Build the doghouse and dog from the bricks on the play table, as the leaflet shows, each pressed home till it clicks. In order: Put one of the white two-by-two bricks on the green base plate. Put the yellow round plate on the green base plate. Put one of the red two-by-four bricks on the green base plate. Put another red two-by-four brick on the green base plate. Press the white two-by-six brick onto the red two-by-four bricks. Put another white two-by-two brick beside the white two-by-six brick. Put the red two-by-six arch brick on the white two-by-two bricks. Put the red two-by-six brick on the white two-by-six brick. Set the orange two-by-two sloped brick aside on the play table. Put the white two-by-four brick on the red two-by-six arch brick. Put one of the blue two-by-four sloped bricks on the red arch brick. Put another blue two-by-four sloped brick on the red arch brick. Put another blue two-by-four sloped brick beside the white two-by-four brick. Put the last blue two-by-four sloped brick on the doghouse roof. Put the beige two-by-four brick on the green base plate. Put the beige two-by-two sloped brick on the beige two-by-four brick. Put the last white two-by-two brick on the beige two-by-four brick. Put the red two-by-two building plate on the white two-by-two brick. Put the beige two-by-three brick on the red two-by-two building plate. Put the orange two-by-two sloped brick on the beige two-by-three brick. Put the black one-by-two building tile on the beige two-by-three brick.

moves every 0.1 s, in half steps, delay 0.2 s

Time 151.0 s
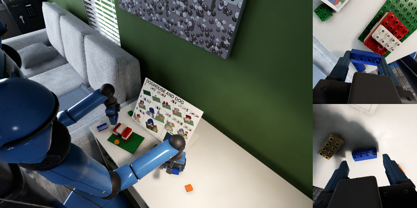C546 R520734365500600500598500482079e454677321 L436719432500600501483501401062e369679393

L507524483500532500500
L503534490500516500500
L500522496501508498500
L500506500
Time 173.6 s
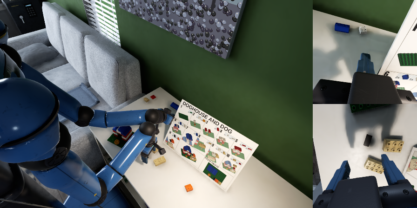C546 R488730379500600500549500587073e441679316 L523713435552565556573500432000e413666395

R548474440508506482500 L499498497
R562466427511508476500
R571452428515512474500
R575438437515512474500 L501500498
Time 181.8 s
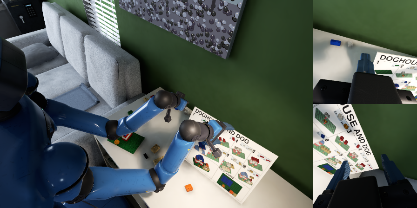C546 R571669370575558533551418526073e497707337 L536675423552565556573500432000e445689391

R498538499e500540500 L498538499e500540500
R498540499e500540500 L498540499e498542499
R500540500e500540500 L500540500e498542499
R500538500e502538501 L500538500e500540500
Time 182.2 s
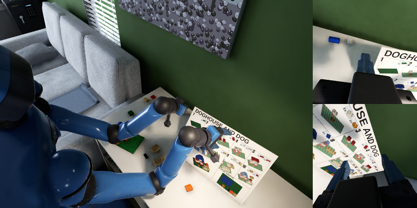C546 R571678370575558533551418526073e497716337 L536684423552565556573500432000e445698391

R500534500e503536502 L499534502e503538499
R500528500e508534502 L500528500e503534499
R500520500e505524503 L500520500e503526499
R498514499e502514501 L498512499e501516498
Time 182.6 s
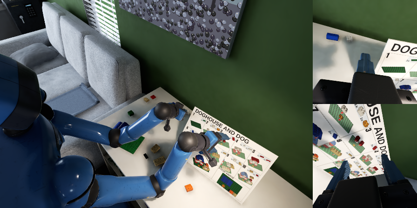C546 R571685370575558533551418526073e498724337 L536691423552565556573500432000e446706391

L498506499
hold
hold
hold
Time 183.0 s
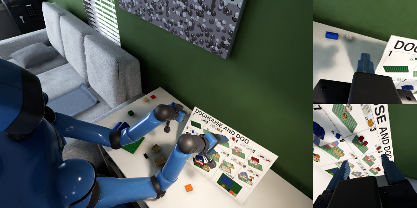C546 R571686369575558533551418526073e498726337 L536693423552565556573500432000e446708391

L497488517499500502500
L496476539495500504540
L495478566491498508540
L492488590486498513540
L490496602485500514540
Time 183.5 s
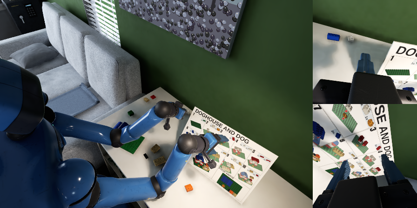C546 R571686369575558533551418526073e498726337 L536689429550567554573500432000e448703396

L489500609483500513540
L489502609482500515540
L488504606484500516540
L488518601485500514532
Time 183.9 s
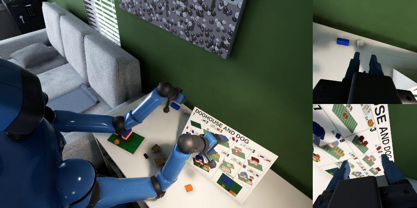C546 R571686370575558533551418526073e498726337 L534689452542579546574500432039e450692413

L489536595486500513500
L493562581488500509500
L494584563492500507500
R500500500 L496600544494500506500
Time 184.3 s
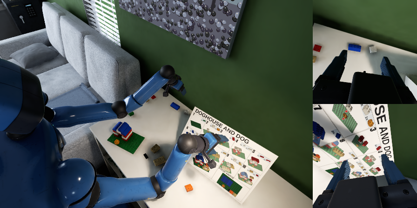C546 R571686370575558533551418526073e498726337 L531697476532588535574500432079e448682427

L499606527495500504500
L499604513
L498596508
L498576503
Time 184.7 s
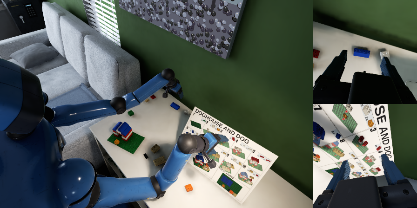C546 R571686370575558533551418526073e498726337 L531717483528591531574500433079e445688430

L500552500500500500500
L501524498
L499506497
hold
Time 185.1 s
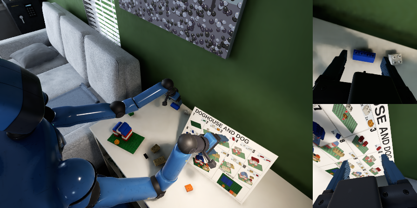C546 R571686370575558533551418526073e498726337 L531732483528591531574500433079e443693430

hold
L502518501
L502536501500502500500
L500540500
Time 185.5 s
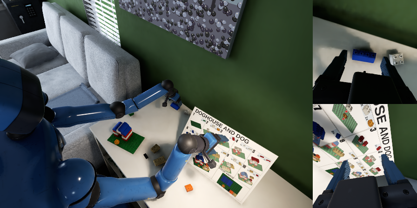C546 R571686370575558533551418526073e498726337 L531734483529591531574500433079e443693430

L499532502500500500460
L500520500500500500460
L500508500500500500460
hold
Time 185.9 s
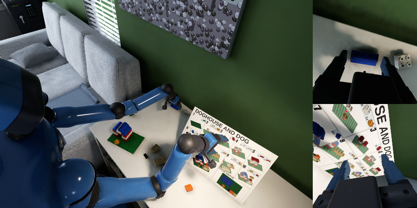C546 R571687370575558533551418526073e498726337 L531741484529591531573500432079e443695430

L500500500500500500460
L500500500500500500490
L498500499500500500490
L498500499500500500490
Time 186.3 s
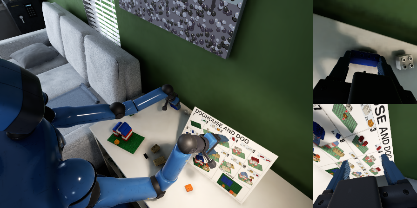C546 R571686370575558533551418526073e498726337 L531742484528591531573500432062e443694430

hold
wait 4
R500496500 L500496500
R500490500e500490500 L500490500e500490500
R500480500e498480499 L500480500e500480500
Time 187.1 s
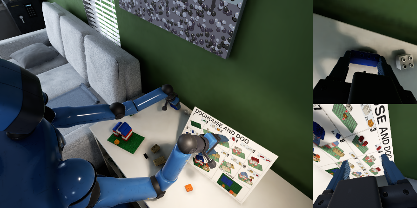C546 R571686370575558533551418526073e498726337 L531741484528591531573500432062e443695430

R498470499e498472499 L500470500e500470500
R498462499e500464500 L498462499e500466500
R498454499e503456502 L500452500e500460500
R500452500e503456502 L500452500e500460500
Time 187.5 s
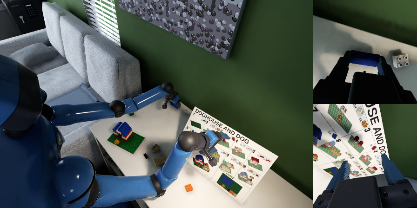C546 R571680370575558533551418526073e498719337 L531735484529591531573500432062e443689430

R500454500e503456502 L500456500e500460500
R500458500e500460500 L500460500e500462500
R498460499e500462500 L500460500e500462500
R498464499e498464499 L498462499e500464500
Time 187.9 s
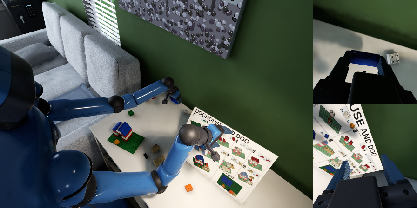C546 R571669370575558533551418526073e499709338 L531724484529591531573500432062e443680430

R500466500e497464498 L498464499e498464499
R500462500e498462499 L500460500e500460500
R500460500e500462500 L500460500e500460500
R498458499e500460500 L500460500e500462500
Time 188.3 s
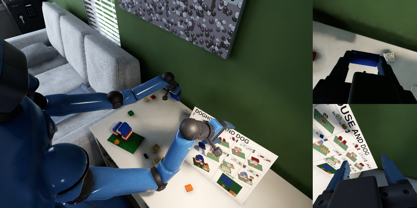C546 R571661370575558533551418526073e499701338 L531716484528591531573500432062e443671430

R498460499e500460500 L500462500e500462500
R500462500e498462499 L500462500e500462500
R500462500e498462499 L498460499e500462500
R500460500e500460500 L498458499e500460500
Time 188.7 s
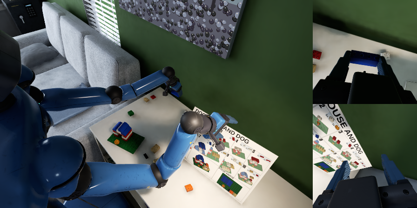C546 R571653370575558533551418526073e499692338 L531708484529591531573500432062e443662430

R498458499e500460500 L500458500e500460500
R498458499e500460500 L500460500e500462500
R500462500e498462499 L500462500e500462500
R500462500e498462499 L500462500e500462500
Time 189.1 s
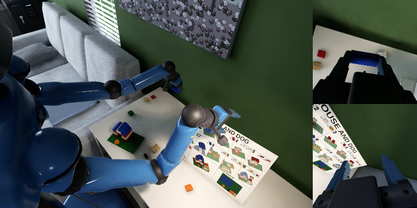C546 R571644370575558533551418526073e499683338 L531699484529591531573500432062e443653430

R500462500e498462499 L500460500e500462500
R498460499e500460500 L498460499e500462500
R498460499e500460500 L498460499e500462500
R500464500e497464498 L500464500e500462500
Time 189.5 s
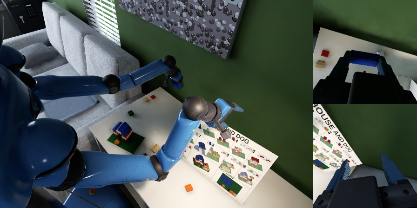C546 R571634370575558533551418526073e499675338 L531689484528591531573500432062e443645430

R500474500e493470496 L500474500e500464500
R500484500e495482497 L500484500e500478500
Re498494499 Le500494500
hold
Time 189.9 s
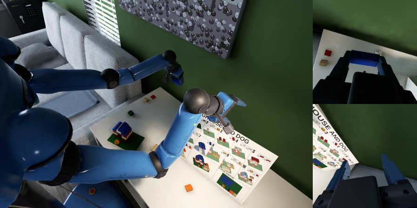C546 R571629370575558533551418526073e498668337 L531684484528591531573500432062e443637430

hold
hold
hold
R483518502505506507474 L481500485499508502500
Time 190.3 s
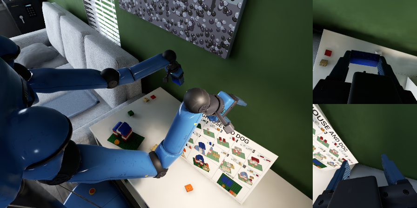C546 R572629370575558533551418526073e498668337 L531684484528591531573500432062e443638430

R468544503511512518500 L460504470498518503500
R456564505514518524500 L440508456497524505500
R448572507517522526500 L429508448496530507500
R440582507521526528500 L419510440496534507500
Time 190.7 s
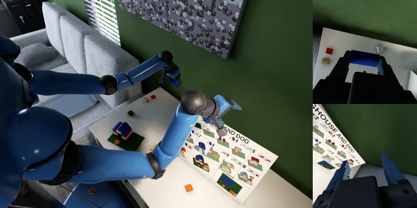C546 R566638370570564531562423516062e493673337 L523685478530592527565501424062e437652427

R435592509524528527500 L411510433496538507500
R433596508524530527500 L410512432497540505500
R433596508522532531500 L410512432499540502500
R432596510521534533500 L410510432501540498500
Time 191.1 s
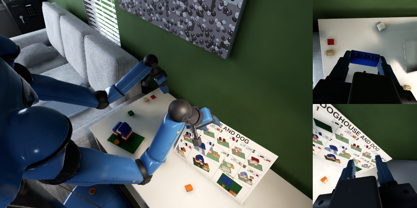C546 R552658372563572529577438488047e479684334 L504687464533593516541502409062e423671422

R432598510518534533500 L410510432503542495500
R433596508515536534500 L410512432505540491500
R431596509514536536500 L410512432506540490500
R431596509511538536500 L409512434509540489500
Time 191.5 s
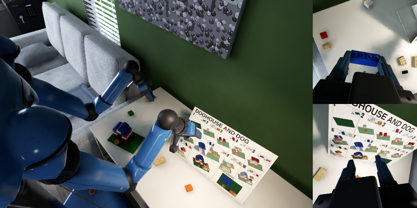C546 R537680375551583525583462459047e464692330 L485690449541591508512503401062e406686414

R432598507509540537500 L407514437510538490500
R430598506505540535500 L406518442510538490500
R429596508502540536500 L405524445509538492500
R432594507498540536500 L406536451505538499500
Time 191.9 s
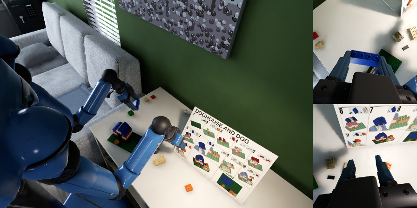C546 R521702376533593518573487433047e453696324 L464693435550587501483511402062e385695403

R435592504494540535500 L410552460501536505500
R445582503491534532500 L429572471498530508500
R458570501491526525500 L455586481495520509500
R471558502491518520500 L475578488490512513500
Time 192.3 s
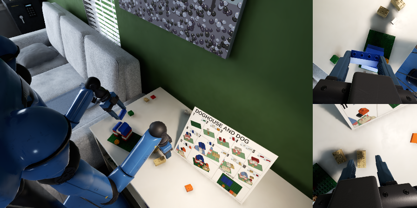C546 R507722378512599507551500414047e448697322 L445704427548587490458513410062e366698391

R481548501491510516500 L488558493486508517500
R491530500492504509500 L495534497489504515500
L498512499
hold
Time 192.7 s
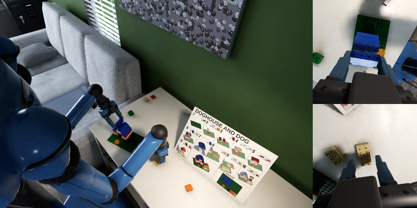C546 R502733378500600500543500410047e449696323 L442717425538590480451501413062e364698390

R498498499
hold
L500500500
R502506501 L502502501
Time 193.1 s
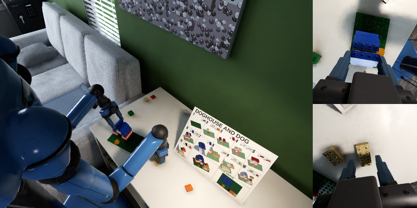C546 R502733378500600500543500410047e449696323 L441718425537591480451500413062e364698390

R501524503502502501500 L505504499
R501538503 L508504498
R500538500 L507504500
R500532500501500498460 L504504500
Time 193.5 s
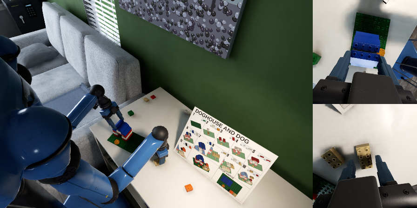C546 R502739378500600500542500409047e448697322 L443719424537591480451500413062e365698390

R500520500501500498460 L501506498
R500508500500500500460 L501508498
R500502500500500500460 L500510500
R500500500500500500490 L500514500
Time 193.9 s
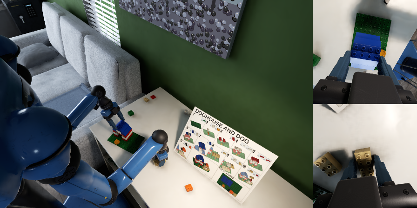C546 R502743378500600500542500409031e447697321 L443719424537590479451500413062e364698390

R500500500500500500490 L500518500
R502500501500500500490 L498520499
hold
hold
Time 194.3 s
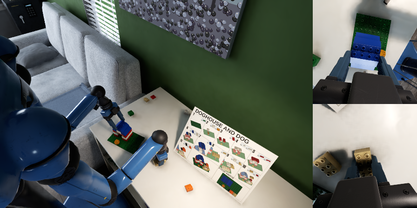C546 R502743378500600500542500409030e447697321 L443720424538590479451500413062e364698390

R501500503
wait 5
R501500503
hold
hold
L500512500
L501502498
L501496498
L500490500
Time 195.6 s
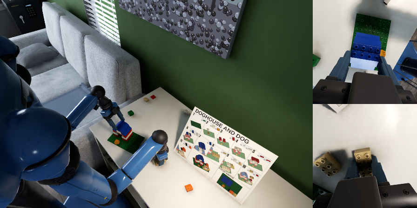C546 R502743378500600500542500409030e448697321 L443719424538590479451500413062e365698390

R500500500 L500490500
hold
hold
hold
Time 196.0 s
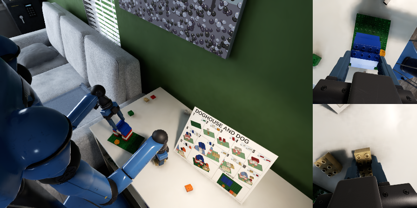C546 R502743378500600500542500409030e448697321 L443718424537591480451500413062e365698391

L500504500
L500506500
L501506498
L501508498
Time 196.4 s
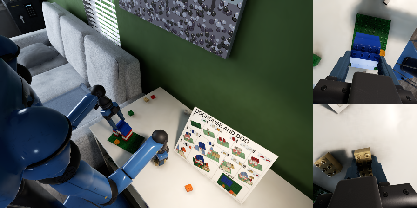C546 R502743378500600500542500409030e448697321 L443719424537591480451500413062e365698390

L500510500
L498512499
L498514499
L498516499
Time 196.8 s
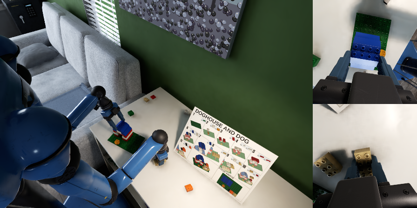C546 R502743378500600500542500409030e448697321 L443720424538590480451501413062e364698390

hold
L498516499
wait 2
L497526498
L497532498
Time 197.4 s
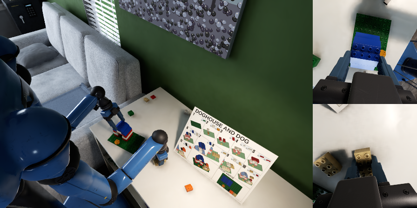C546 R502743378500600500542500409030e448697321 L443720424539590480451501413062e364698390

L497528498
hold
hold
L498516499
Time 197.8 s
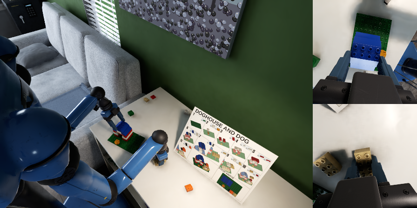C546 R502743378500600501542500409030e448697321 L443721424539590480451502413062e364698389

L498506499499498506511
L500504500
hold
L498504499499500502500
hold
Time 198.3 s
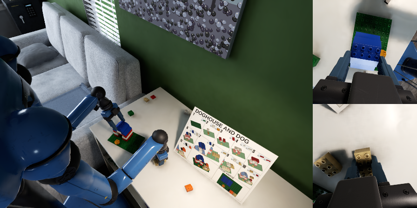C546 R502743378500600500542500409030e448697321 L443721424538590480451501413064e364698390

hold
R500496500 L500494500
R495476501500502500500 L500476500
R484456507500508500500 L504458509499496502500
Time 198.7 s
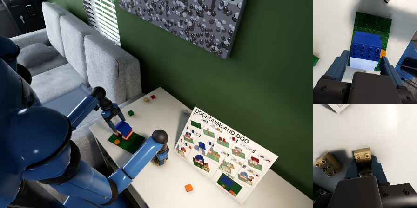C546 R502743378500600500542500409030e448697321 L443721424537591480451500413073e364698390

R451456521500528500500 L520464541500480504500
R417466536499548502500 L537482576500464509474
R399482544499558502500 L544500597496456516500
R394494548502562501500 L545512602494454519500
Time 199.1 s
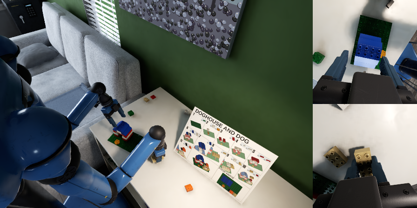C546 R495735382501600500528500404030e445697322 L446714430537591483461499408073e372698397

R393500547502562501500 L545520602496454519500
R394504545501562503500 L546522600498452515500
R405510538501556503500 L546520600499450513500
R422516531501544503500 L547520603502450513500
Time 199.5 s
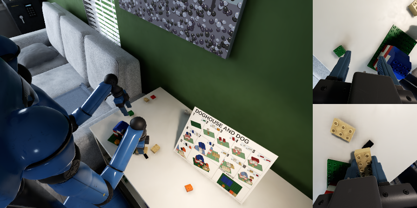C546 R472733392501600500481500402030e441697322 L457717453528596491496492400048e388693411

R448524523499530502500 L547522603503450511500
R469530514500520500500 L546522600504450509500
R484522507502510501500 L546522600505450507500
L545524595506452506500
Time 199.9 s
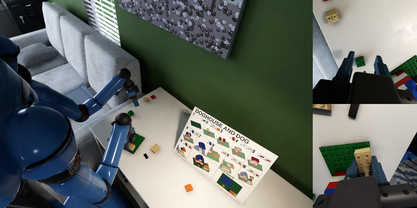C546 R456738399501600500452500412030e439697323 L469723478520598502539494408047e401685424

L539526580506460506500
L531528564505468503500
L519532543504478500500
L510534527503488499500
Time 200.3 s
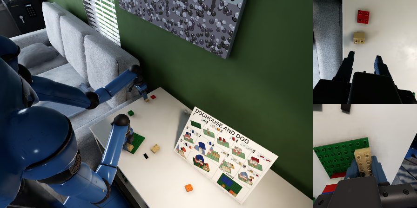C546 R456739399500600500451500413030e439697322 L477728496513599510566499424047e412672435

L505522512503494499500
hold
hold
hold
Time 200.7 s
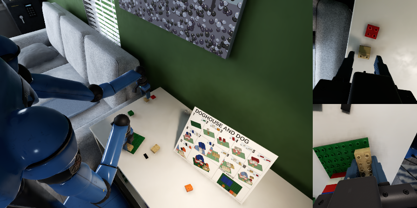C546 R456739399500600500451500413030e439697322 L479733500512599512570500429047e414669438

hold
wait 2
R498498499
hold
hold
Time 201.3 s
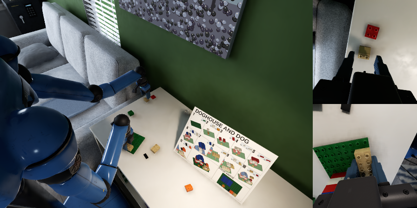C546 R456739399500600500451500413030e439697322 L479733500513598512570500429047e414669437

hold
R503504499 L499520502
R504506498 L499538502499500502500
R503506499 L500540500
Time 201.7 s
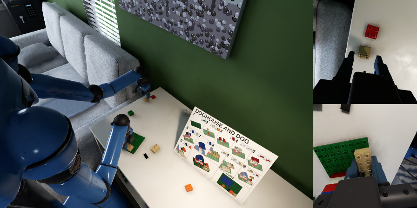C546 R456740399500600500451500413030e439697322 L479736500512599512570500429047e414669438

R502506501 L500532500500500500460
R500510500 L500520500501500498460
R499510497 L500508500501498498460
R499512497 L498504499
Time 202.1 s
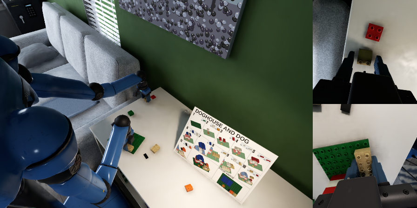C546 R456741399500600500451500413030e439697322 L479742500512599512570500429047e415667439

R499516497 L500502500500500500460
L500502500499500502468
hold
L502502501500500500500
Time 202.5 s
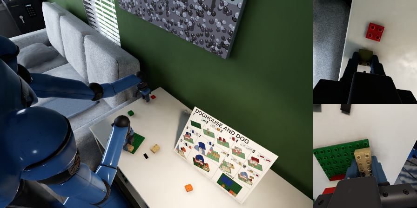C546 R456741399501600501451501413030e439697322 L479742500512599512571500429031e416667439

hold
hold
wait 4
R499524495
R498530492
